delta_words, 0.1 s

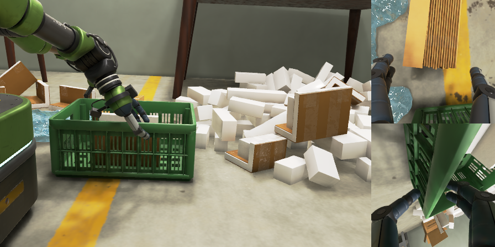R -103 262 902, 48 75 46, -26 -38 89, 44, tips 0 -31 145, 12 30 147, -12 30 147. L -303 294 1321, 6 90 42, 99 0 -13, 126, tips 0 75 146, 12 -74 146, -12 -74 146. Camera 419, 1 26 96, 100 -5 0

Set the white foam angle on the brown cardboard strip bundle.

R left 1 down 3 near 1 tipaway 0 open 1t500500500i500500499m500500499 L right 1 down 21 away 11 tipaway 0t500501500i500500500m500500500
